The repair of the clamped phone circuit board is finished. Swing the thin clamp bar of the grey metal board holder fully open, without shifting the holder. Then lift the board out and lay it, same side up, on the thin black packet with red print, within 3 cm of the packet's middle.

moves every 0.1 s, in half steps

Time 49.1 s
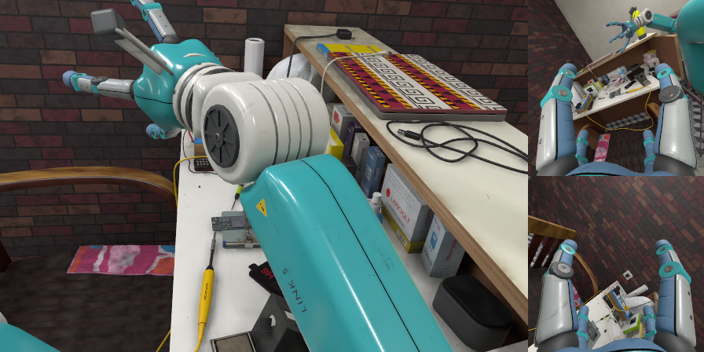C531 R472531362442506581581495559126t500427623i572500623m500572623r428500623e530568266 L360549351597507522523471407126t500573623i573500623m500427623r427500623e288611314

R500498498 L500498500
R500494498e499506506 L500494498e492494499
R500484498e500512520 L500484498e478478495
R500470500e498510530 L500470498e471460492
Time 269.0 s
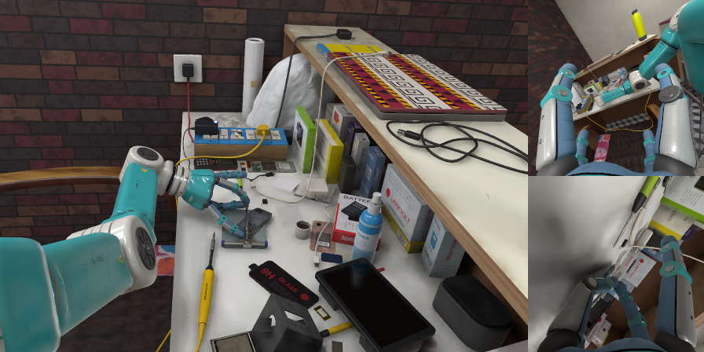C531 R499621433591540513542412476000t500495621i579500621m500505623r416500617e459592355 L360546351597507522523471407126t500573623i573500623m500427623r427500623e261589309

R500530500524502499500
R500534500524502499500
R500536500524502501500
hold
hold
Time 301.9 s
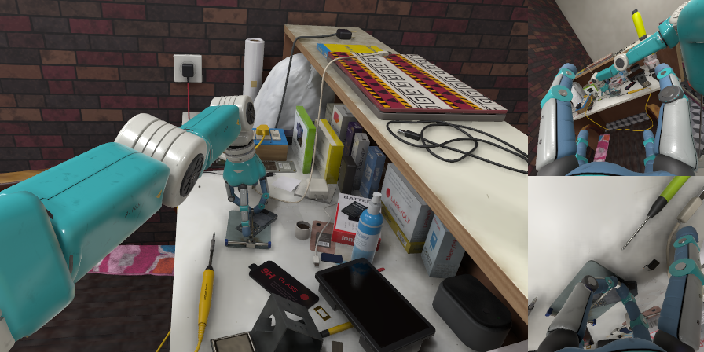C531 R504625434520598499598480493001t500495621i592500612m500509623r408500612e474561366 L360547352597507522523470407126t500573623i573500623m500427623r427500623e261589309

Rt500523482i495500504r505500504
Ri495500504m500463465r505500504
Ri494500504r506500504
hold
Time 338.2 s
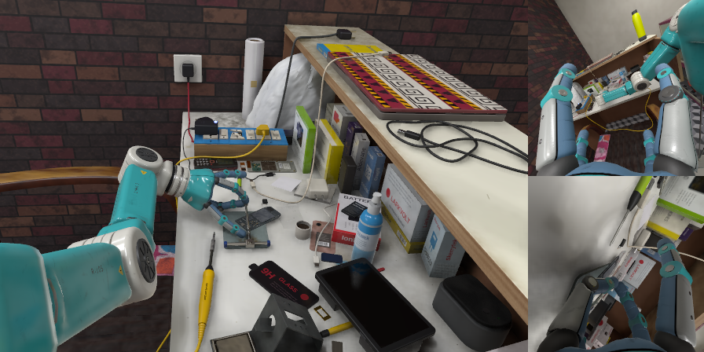C531 R499620433590541517544414474000t500495621i575500622m500506623r420500620e460594353 L360546350597507522523471407126t500573623i573500623m500427623r427500623e261589309

R504536500537500511500
R504536500537502511500
R504536500537502511500
R504536500535500510500
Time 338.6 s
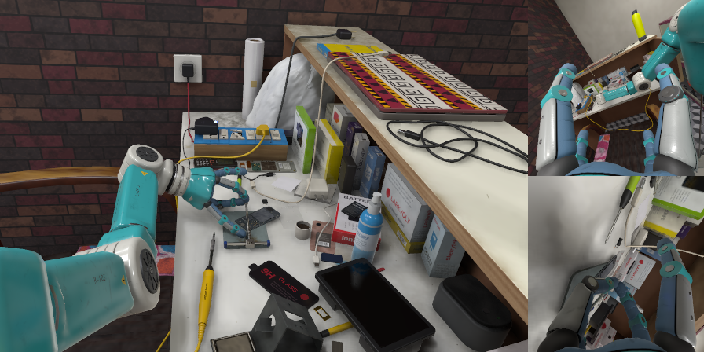C531 R499619433589542520546417469000t500495621i575500622m500506623r420500620e461597351 L360546350597507522523471407126t500573623i573500623m500427623r427500623e261589309

R502536500535500512500
R504536500535502512500
R502536498533502510500
R502536498533502510500
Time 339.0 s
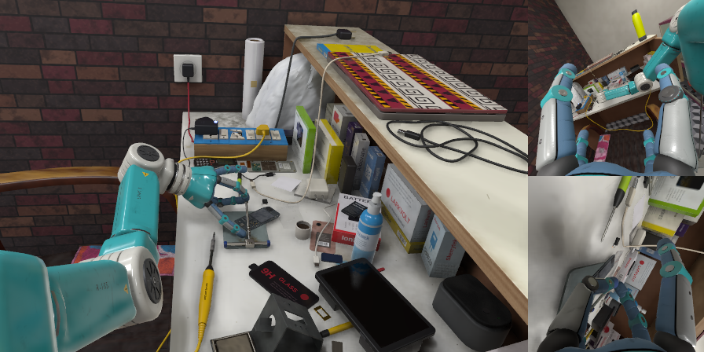C531 R499618432587543523548420466000t500495621i575500622m500505622r420500619e462599349 L360546351597507522523471407126t500573623i573500623m500427623r427500623e261589309

R502536498533502510500e514528471
hold
hold
hold
R504540500527502509500t500522482m500468468
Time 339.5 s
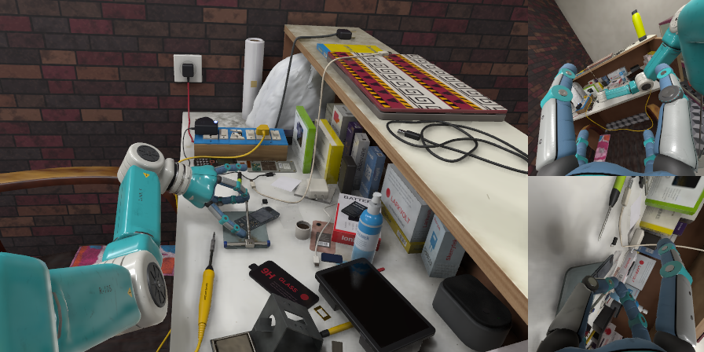C531 R499617432587543525549421463000t500495621i575500622m500505622r419500619e464600348 L360546351597507522523471407126t500573623i573500623m500427623r427500623e261589309

R504538499529502510500t500520485m500470472
R506538499529500512500t500518486m500472474
R506538499529500512500t500517487m500473476
R506538497t500517488m500474478
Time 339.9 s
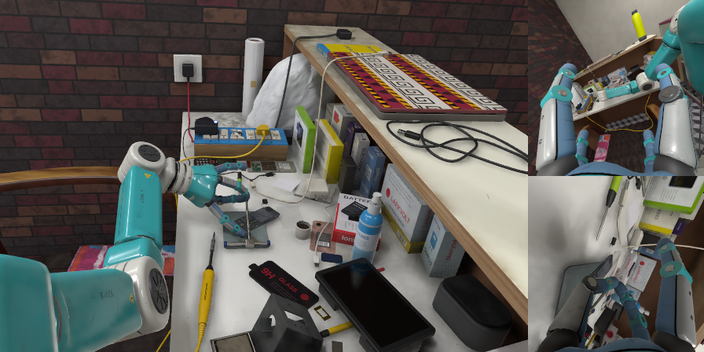C531 R499616432585544527552424461000t500495621i575500622m500505622r419500619e465601347 L360546351597507522523471407126t500573623i573500623m500427623r427500623e261589309

R508538497527502509500t500516489m500475479
R508536497527500511500m500476480
R508536497527500511500
R510536497527502509500t500515489
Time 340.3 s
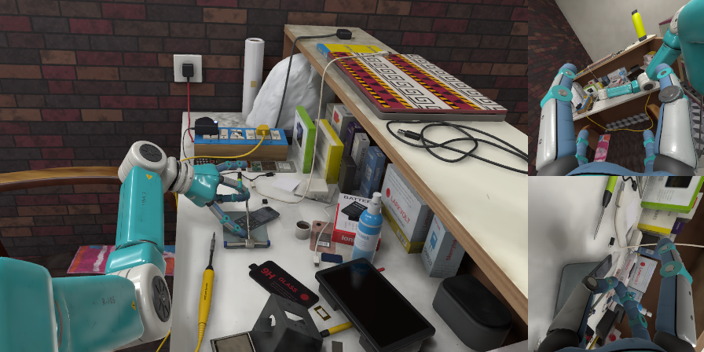C531 R500616431584545530554427459000t500495621i575500622m500505622r419500619e466603345 L360546351597507522523471407126t500573623i573500623m500427623r427500623e261589309

R511536495525502509500
R511536495525500509500
R511534495523500509500
R510536497521502509500t500515490m500477481
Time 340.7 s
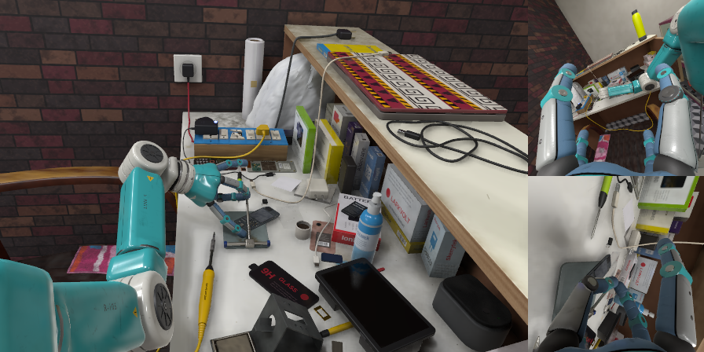C531 R500615431582546533557430457000t500495621i575500622m500505622r419500619e467604343 L360546351597507522523471407126t500573623i573500623m500427623r427500623e261589309

hold
hold
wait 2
R510536497521502507500m500478483
R509532495523502507500t500514491m500479484
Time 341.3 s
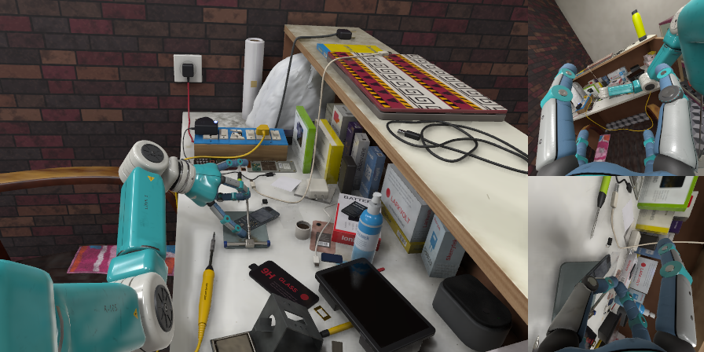C531 R500615431582546534557431456000t500495621i575500622m500505622r419500619e467604343 L360546351597507522523471407126t500573623i573500623m500427623r427500623e261589309

R509532495523504507500t500513491m500480484r506500503
R508530497523504507500
R508530497523502507500t500513492m500480485
R509528495524502505500
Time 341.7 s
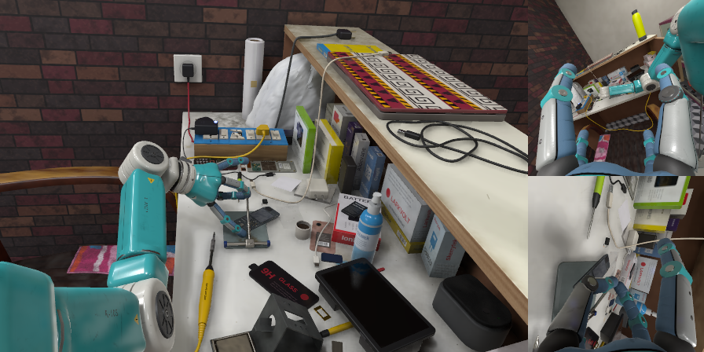C531 R500614430581545536558434453000t500494621i575500622m500505622r419500619e467606342 L360546351597507522523471407126t500573623i573500623m500427623r427500623e261589309

R507526495524502505500
R507526495524502505500
R507524495524502505500
R507524495524502505500
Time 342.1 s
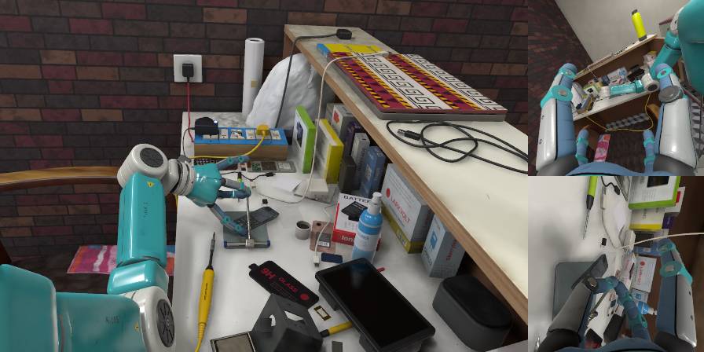C531 R500613430581543539558438448000t500494622i575500622m500505622r423500621e468607340 L360546351597507522523471407126t500573623i573500623m500427623r427500623e261589309

R507522495522502505500
R507520493520502504500
R507520493516502504500
R507518493514502504500
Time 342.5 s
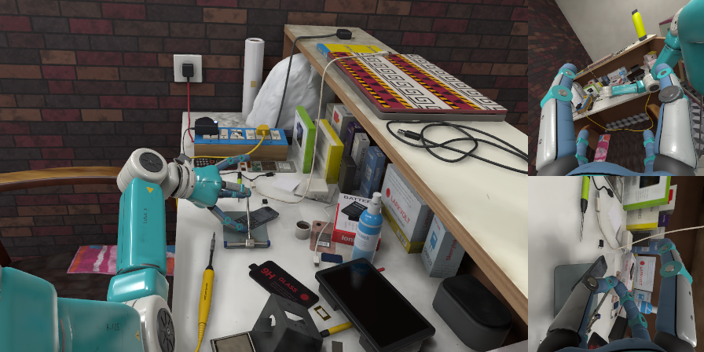C531 R500613429581541542559443443000t500494622i575500622m500505622r430500624e468609338 L360546351597507522523471407126t500573623i573500623m500427623r427500623e261589309

hold
hold
hold
hold
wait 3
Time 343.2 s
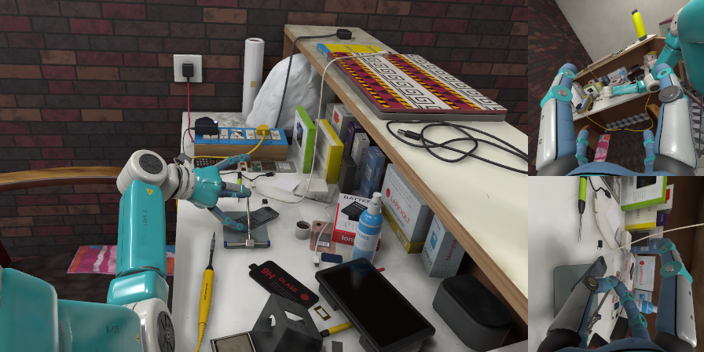C531 R500613429581540543559444441000t500494622i575500622m500505622r430500624e468609337 L360546351597507522523471407126t500573623i573500623m500427623r427500623e261589309

R507520495508500503500
Rt500512492m500483487
R507520493508502503500t500510493m500484488
Rt500510494m500485490
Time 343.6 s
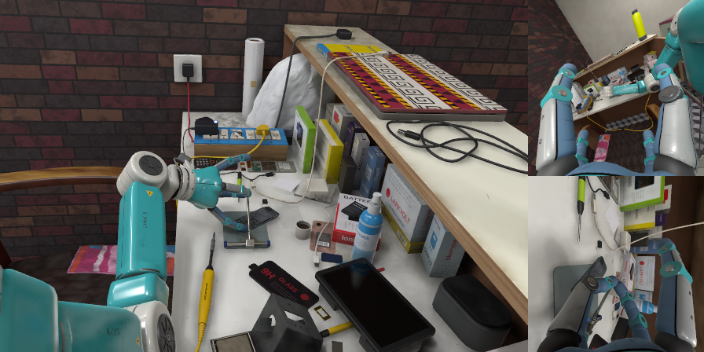C531 R500613429581539544559446440000t500494622i575500622m500505622r431500624e468610336 L360547351597507522523471407126t500573623i573500623m500427623r427500623e261589309

R507522491508502503500t500509494m500486490
Rt500509495m500487491
R507520491508502503500
R509518493m500490493
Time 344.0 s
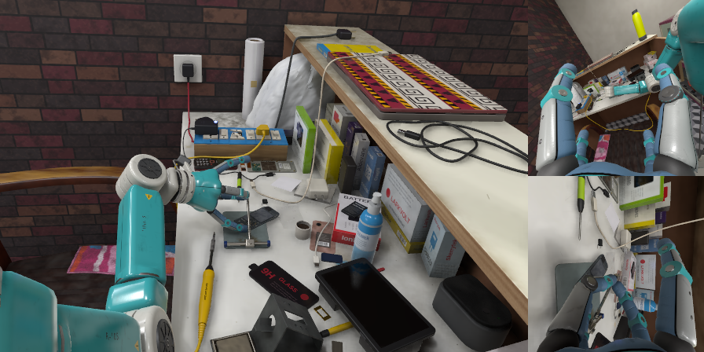C531 R500613428581539544559447439000t500492623i575500622m500501620r436500626e468611335 L360547351597507522523471407126t500573623i573500623m500427623r427500623e261589309

R508514497508500503500
R510514497508500503500
R510514497508500503500t500510494m500493495
R508514497508500501500
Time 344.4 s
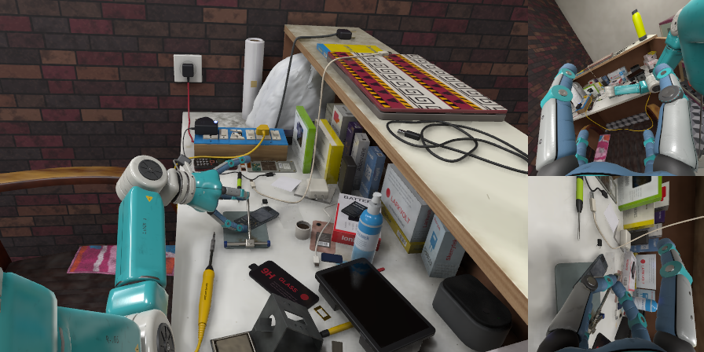C531 R500613427580539545560449438000t500492623i575500622m500501619r437500626e469611334 L360546351597507522523471407126t500573623i573500623m500427623r427500623e261589309

hold
hold
R510514499
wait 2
R512514499506502501500
R512512498m500493496
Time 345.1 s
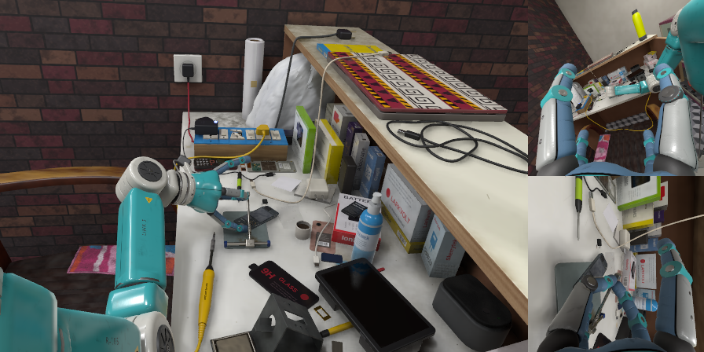C531 R500613427580538545559450437000t500492623i575500622m500501619r438500626e468611334 L360546351597507522523471407126t500573623i573500623m500427623r427500623e261589309

R512512498506502499500
hold
hold
R502500500500500500500
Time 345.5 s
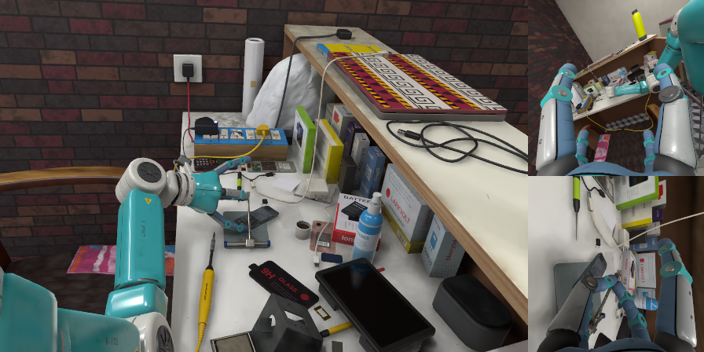C531 R500613427581537545559450436000t500492623i575500622m500501619r438500626e468612334 L360547351597507522523471407126t500573623i573500623m500427623r427500623e261589309

hold
Rt500508495m500494495
hold
hold
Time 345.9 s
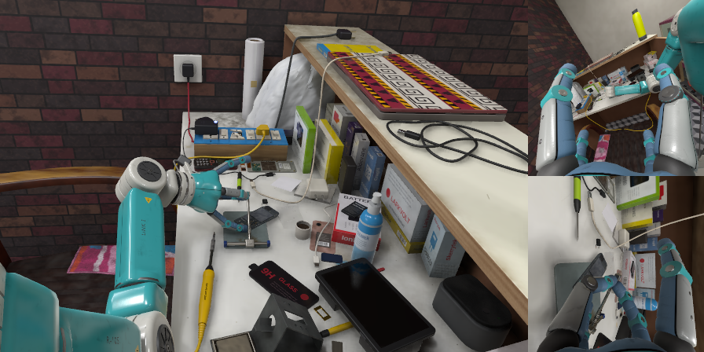C531 R500613427581538545559450437000t500493622i575500622m500502619r437500626e468611334 L360547351597507522523471407126t500573623i573500623m500427623r427500623e261589309

R504502499
R506506499502502502500
R508508499t500508495
R510510499504502502500t500509495m500493496
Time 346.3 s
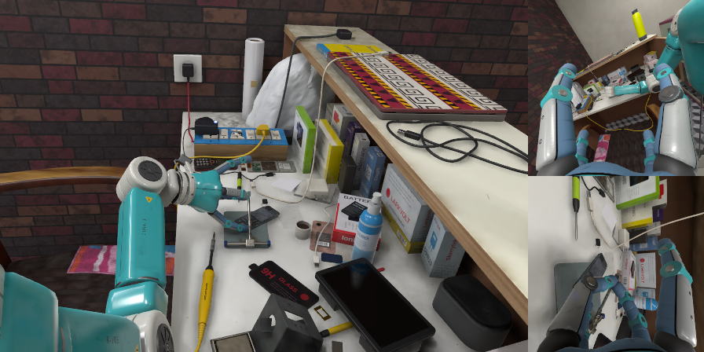C531 R501613427581538545558450436000t500493622i575500622m500502619r437500626e468611334 L360547351597507522523471407126t500573623i573500623m500427623r427500623e261589309

R510510497506504503500
R508508497508506501500
hold
hold
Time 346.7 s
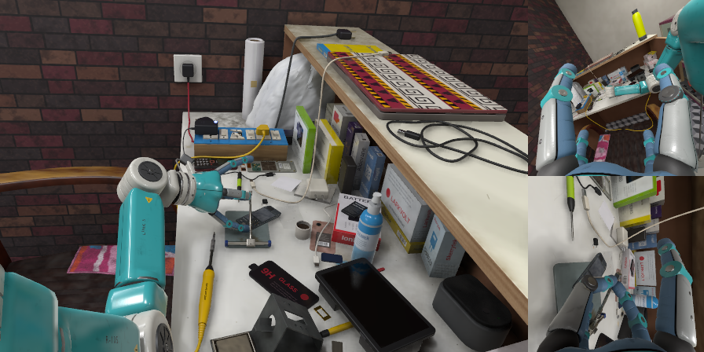C531 R501613427582537544557452433000t500493622i575500622m500502619r438500626e468611334 L360547351597507522523471407126t500573623i573500623m500427623r427500623e261589309

R502498500500500500500
hold
Rt500508495
hold
R502500498t500507495m500494496
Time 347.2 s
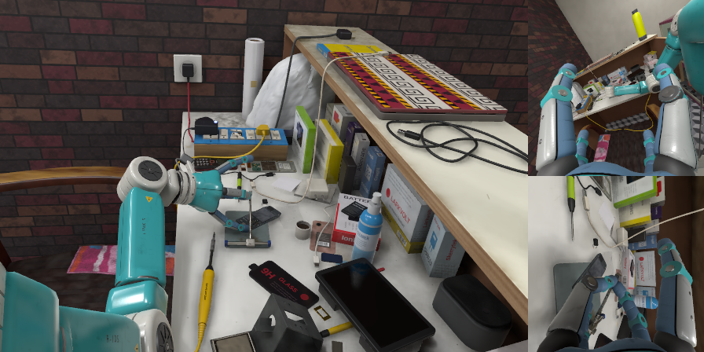C531 R501613427582537544557451434000t500493622i575500622m500502619r437500626e468611335 L360547351597507522523470407126t500573623i573500623m500427623r427500623e261589309

Rt500506496i499500500m500496497r489500496
R502502496506502501500t500500499m500504501
R503504494510506499500i505500498r484500494
R503504492512508499500i508500496m500503501r481500492
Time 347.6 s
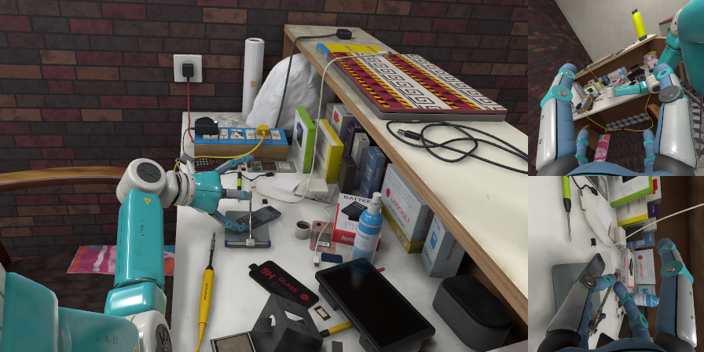C531 R501612427584534543555454430001t500490623i577500622m500505620r437500626e468611334 L360547351597507522523471407126t500573623i573500623m500427623r427500623e261589309

R501504492514506500500t500507497i508500496m500496498r480500492
R501504492514506500500t500511495i503500498m500490495r483500493
R501506492514506500500i498500501r485500495
R501506492514506500500t500508495i496500502m500493496r487500495
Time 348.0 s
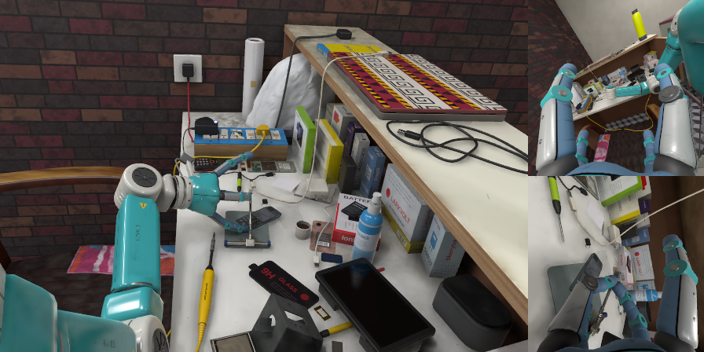C531 R501612425586529542551460424000t500493622i580500619m500502619r437500626e467612333 L360547351597507522523471407126t500573623i573500623m500427623r427500623e261589309

R503504490514506502500t500504497i494500503m500499499r490500497
R503504490514504502500t500500499i497500502m500503502r487500495
R503504490514504502500i502500499r482500493
R503504490514504502500i506500497m500502501r480500492
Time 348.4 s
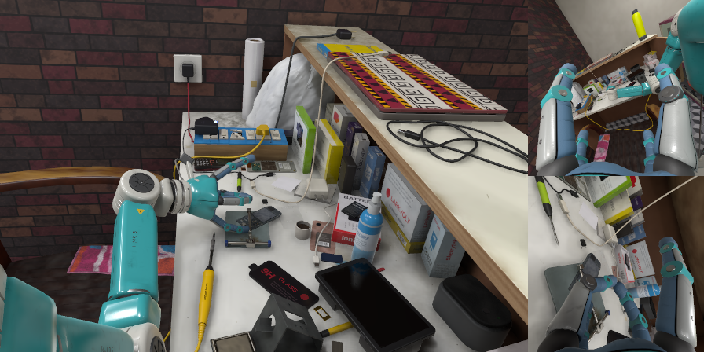C531 R502611424587525542549468419000t500492622i578500621m500504621r438500626e466614331 L360547351597507522523470407126t500573623i573500623m500427623r427500623e261589309

R503502492514502502500i507500496r478500491
R501504494510502501500t500505498m500495497r478500491
R500506496t500508496i500500499m500490494r482500493
Ri496500502r485500494
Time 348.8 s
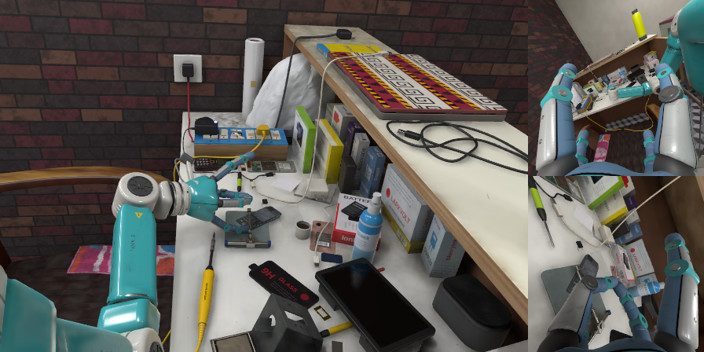C531 R502611423587523543548473417000t500494621i582500618m500504620r436500626e466614330 L360547351597507522523471407126t500573623i573500623m500427623r427500623e261589309

Rt500502499i494500503m500497499r490500497
Rt500499500i497500502m500502501r485500495
R502506498i502500499r481500493
Ri505500498r479500492
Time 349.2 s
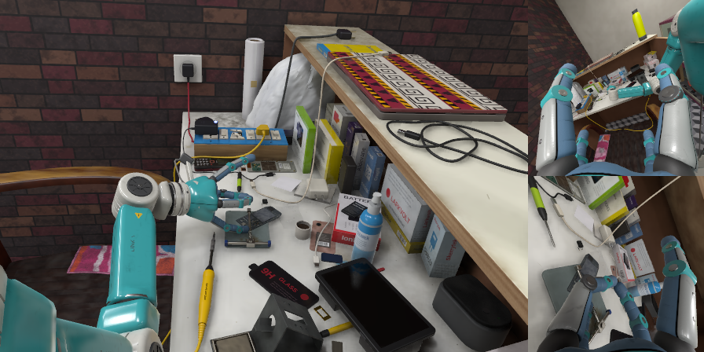C531 R502611423587523543548473417000t500493621i580500620m500505621r437500626e466614330 L360547351597507522523471407126t500573623i573500623m500427623r427500623e261589309

R500506498t500503499i506500497m500497498r477500490
R498506498t500507497i502500499m500491495r480500492
R496508498t500507496i498500501m500490494r483500493
R494506497t500502499i494500503m500496498r489500496
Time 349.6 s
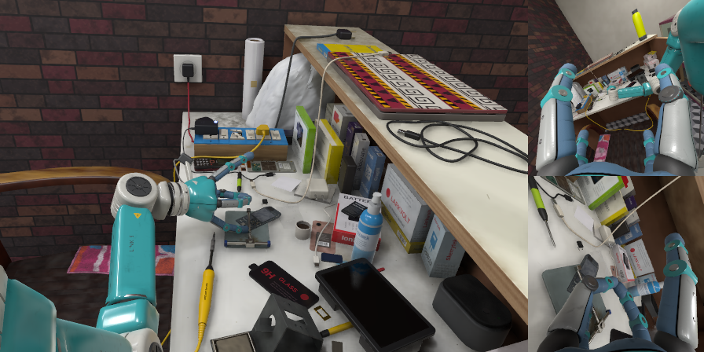C531 R501611423587523543548473417000t500495621i582500618m500504620r437500626e466615330 L360547351597507522523471407126t500573623i573500623m500427623r427500623e261589309

R494490499t500499500i496500502m500501500r485500494
R496464503i500500499r481500492
R497452508496494501500i504500498m500501500r482500492
R501458508490484503500t500503499i506500497m500497499r488500494
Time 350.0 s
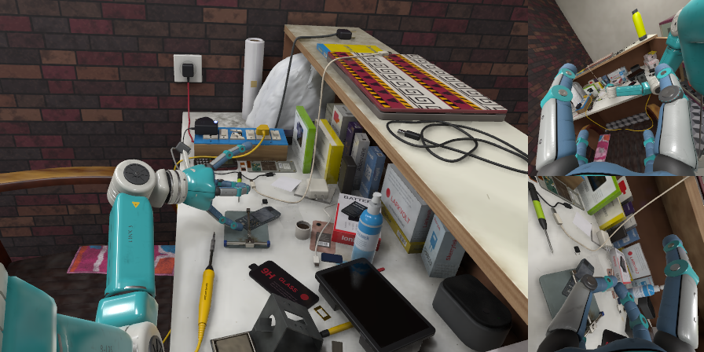C531 R500605424586525545551471419000t500493621i582500618m500505620r420500619e466614332 L360547352597507522523470407126t500573623i573500623m500427623r427500623e261589309

R505470509485478504500t500507496i502500499m500491495r495500498
R505474509483476504500t500501502i513500490m500501503r485500490
R501480506488484502500i512500491m500501503e522494501
Rt500501502e514496502
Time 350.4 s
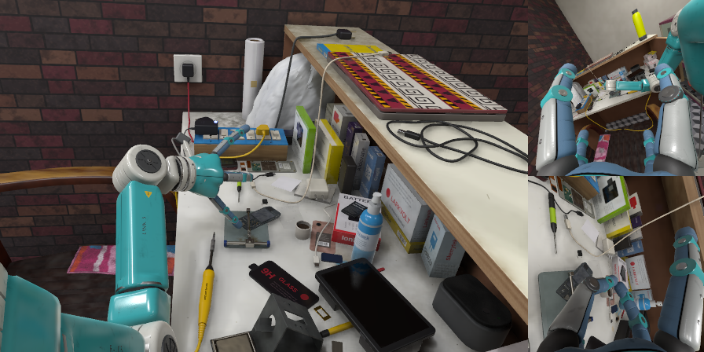C531 R500600426578532554562465430000t500494623i593500611m500506623r406500611e470613332 L360547351597507522523470407126t500573623i573500623m500427623r427500623e261589309

R500496500500498500500t500500499m500500499
Rt500506497i500500501m500492496r500500499
R500496498500500500500t500509495i495500504m500488493r503500502
R502502502490498503500t500507496i496500504m500491495r502500502
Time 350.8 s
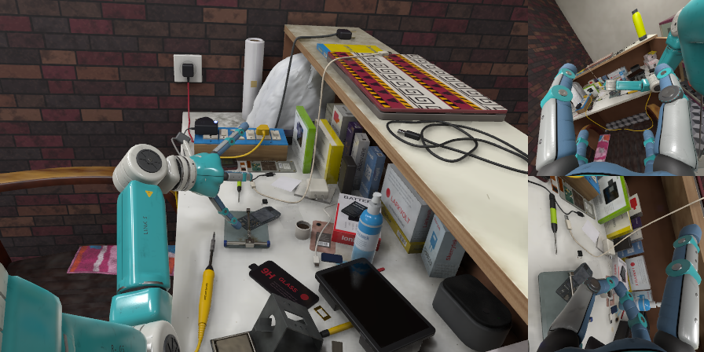C531 R500601426578532554563464431000t500495623i593500612m500504622r406500610e471613332 L360547351597507522523470407126t500573623i573500623m500427623r427500623e261589309

R501508508475492505500t500499499i501500499m500500499r499500500
R501512510467488506500t500492500i503500497m500507500r498500498
R503514510467488508500t500491501m500509501r498500498
R502514512467488508500i503500497
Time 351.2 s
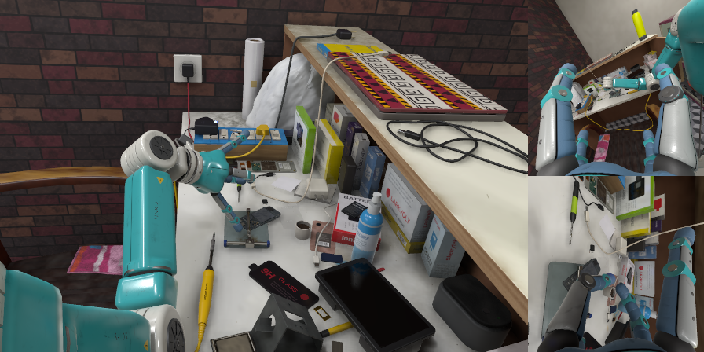C531 R500604428571549551570453447009t500488623i591500613m500510622r406500611e471610336 L360547352597507522523470407126t500573623i573500623m500427623r427500623e261589309

R501514512465488508500i505500496r497500497
R501512510465488508500t500500499m500502501
R501512512467488508500t500501499
R501514510469490510500t500501500
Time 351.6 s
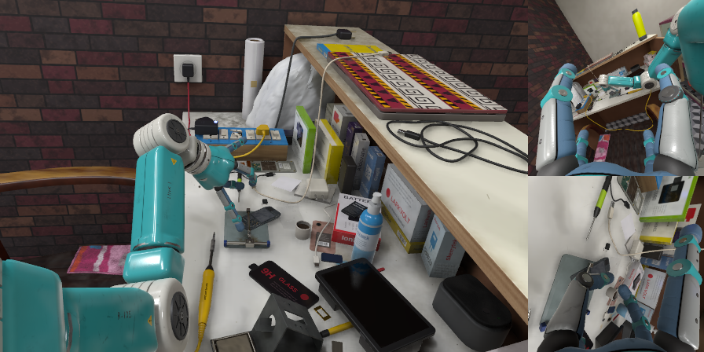C531 R500608431564565542577446467013t500487623i595500609m500514623r406500611e471604342 L360547352597507522523470407126t500573623i573500623m500427623r427500623e261589309

R501516506472492515500
R503516504472492517500
R503516504472492517500
R503516506473492519500
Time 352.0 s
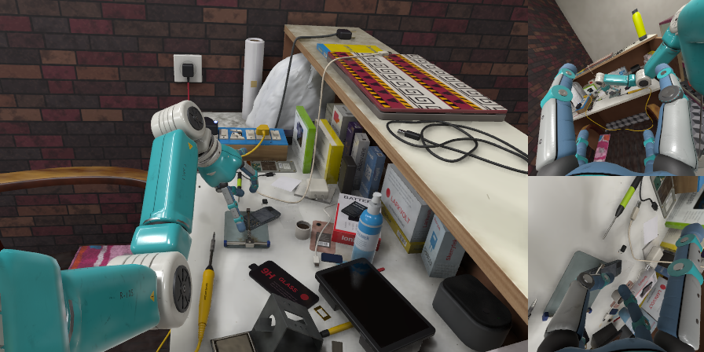C531 R500613432553579530585450483013t500487623i596500609m500514624r406500611e471598348 L360547352597507522523470407126t500573623i573500623m500427623r427500623e261589309

R503516506473492519500
R503516504472492517500
R503516504472492517500
R503516504475494521500
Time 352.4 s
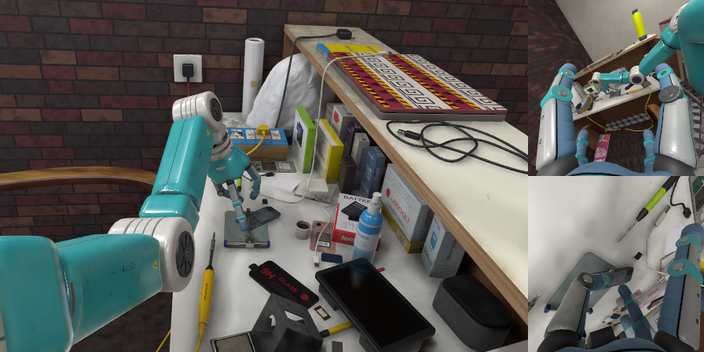C531 R500617434540591515592460498013t500487623i596500609m500514624r406500611e472589355 L360547352597507522523470407126t500573623i573500623m500427623r427500623e261589309

R504516502479496524500
R504516500483498524500
R504516502483498524500
R504510500488498519500
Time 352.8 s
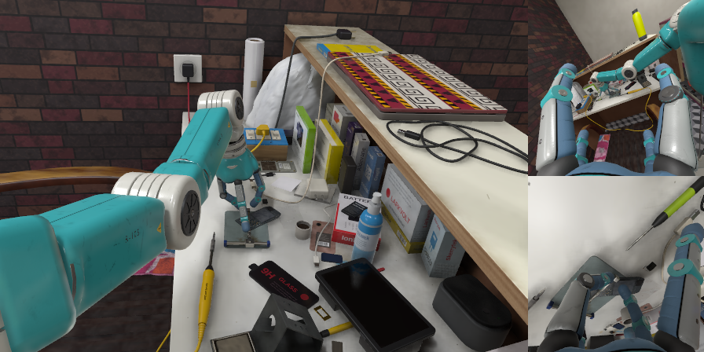C531 R501621434523597503597477505013t500487623i596500609m500514624r406500611e473576361 L360547352597507522523470407126t500573623i573500623m500427623r427500623e261589309

hold
R500500498
hold
hold
R506498497500506500500
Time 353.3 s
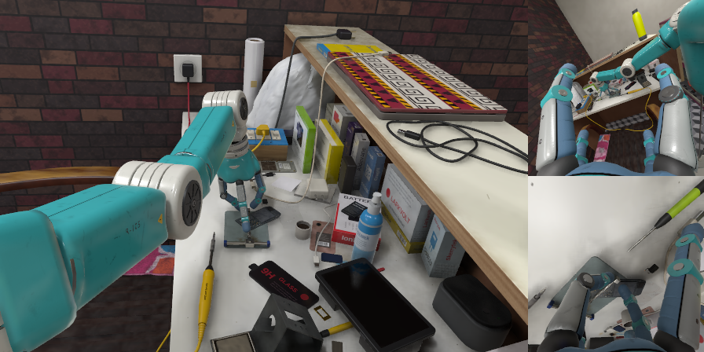C531 R501622434521598502598479505013t500487623i596500609m500514624r406500611e473573363 L360547352597507522523470407126t500573623i573500623m500427623r427500623e261589309

R510500497500510500500
R508500499500508500500
R502504500
R500506498
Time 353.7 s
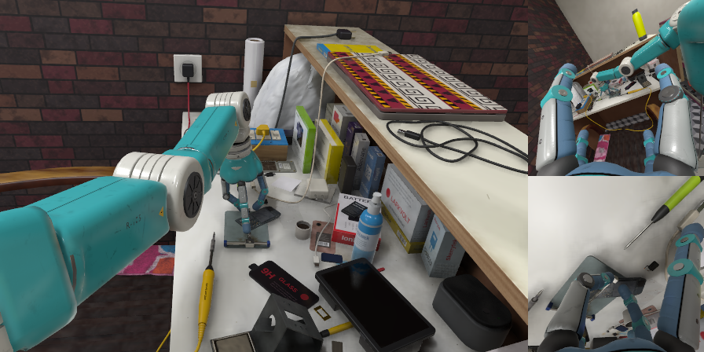C531 R502623434521598500598479500013t500487623i596500609m500514624r406500611e473570363 L360547352597507522523470407126t500573623i573500623m500427623r427500623e261589309

R500506498
hold
hold
Rt500499500
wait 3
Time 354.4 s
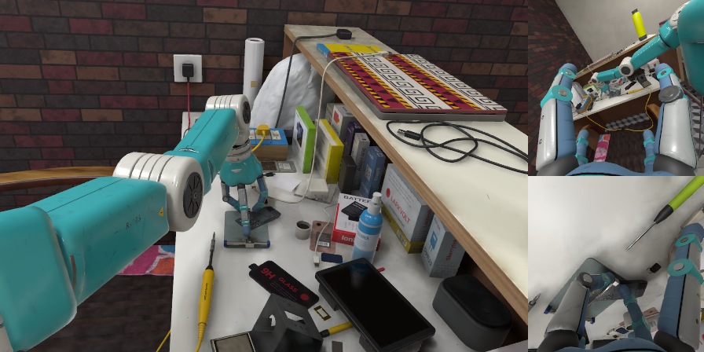C531 R502624434521598500598479500012t500488623i596500609m500514624r406500611e473570363 L360547352597507522523470407126t500573623i573500623m500427623r427500623e261589309

R500498498500502500500t500501501m500497500r498500498
R500500498t500504501m500494500
hold
R502502498t500503500m500494499
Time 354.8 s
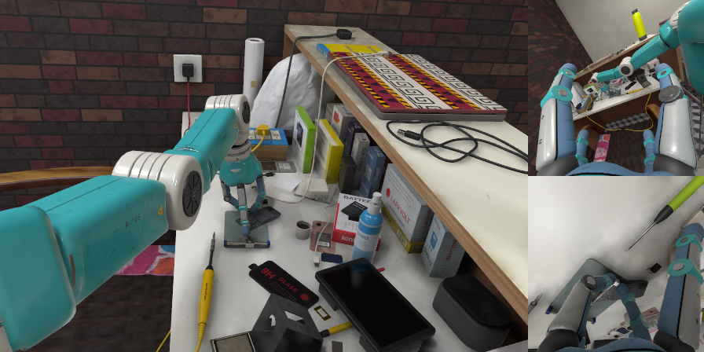C531 R502624434521598500598479499006t500491624i596500609m500510624r407500611e473570364 L360547351597507522523470407126t500573623i573500623m500427623r427500623e261589309

Rt500501499m500497498
R504504497t500511493i499500501m500482488r498500498
Rt500521485i497500503m500469475r501500501
R502504498498502500500t500527478i494500505m500463464r503500503
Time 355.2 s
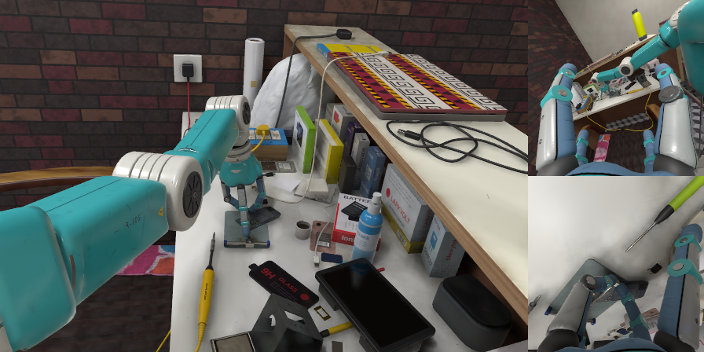C531 R502624434520598500598480499002t500492622i594500610m500508623r408500612e473570363 L360547352597507522523470407126t500573623i573500623m500427623r427500623e261589309

Ri493500505m500464465r505500504
Rt500526480i494500504m500464466r505500504
R502500496t500525481i495500504r505500503
Ri494500504
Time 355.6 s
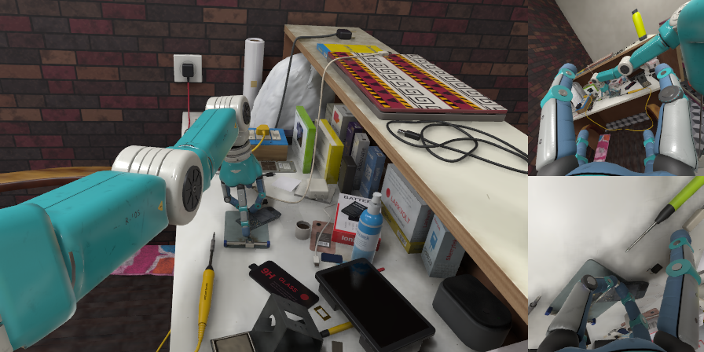C531 R502625434521598500598479499001t500493621i588500615m500508623r414500617e473568364 L360547352597507522523470407126t500573623i573500623m500427623r427500623e261589309

hold
Rr505500503
Ri496500502r506500503
Ri496500502r506500503
